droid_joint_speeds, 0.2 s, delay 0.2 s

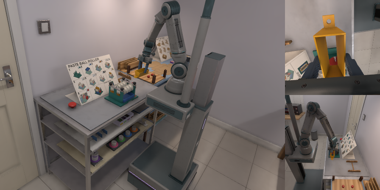R joints -19 17 -38 134 35 40 48, 395 -43 210, 2 20 -98, -100 7 0, 55. Torso joints 595. Base. Camera -427 1211 804, 47 -74 -48, -80 -58 12

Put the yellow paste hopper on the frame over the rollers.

[-0.50, 0.02, 0.24, -0.16, 0.00, -0.03, 0.67, 0.55, 0.000, 0.000, 0.000, 0.00]
